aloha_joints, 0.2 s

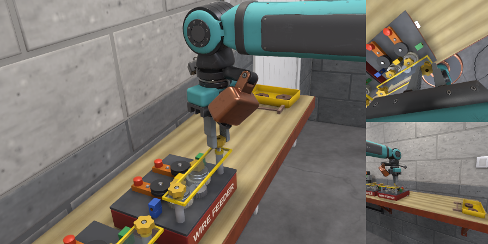R joints 12 -23 114 0 89 -167, 410 -73 1016, 0 0 -100, -42 -91 0, 26. Camera 177 509 1350, 43 -80 -42, -90 -43 -9
[0.204, -0.408, 1.994, -0.004, 1.551, -2.910, 0.24]

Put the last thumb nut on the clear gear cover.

[0.203, -0.409, 2.008, -0.004, 1.539, -2.909, 0.00]
